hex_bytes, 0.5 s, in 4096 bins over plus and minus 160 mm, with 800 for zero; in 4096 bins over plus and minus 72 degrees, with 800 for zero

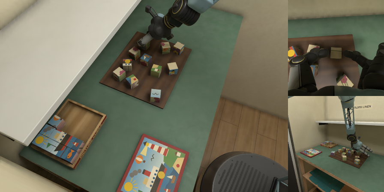R 10 665 758, -53 76 37, 55 -2 84, 40, tips 0 -32 158, 30 125 157, 0 31 160, -30 124 157. Camera 738, 1 84 54, 100 -1 0

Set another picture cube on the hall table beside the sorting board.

7F080A812800800800BC8800800800800800800800800800800800800
